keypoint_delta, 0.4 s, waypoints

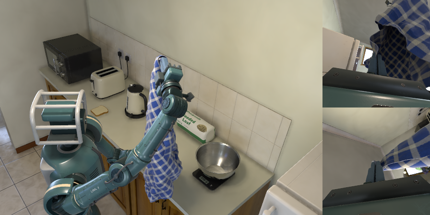R 18 447 925, -16 -25 95, -39 91 17, 2. L 66 975 1012, 27 -57 -77, -94 0 -33, 2. Camera 1321, 1 57 82, 100 -2 0

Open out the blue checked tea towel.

R485499505491508501494500498 L575451482541522500530522502
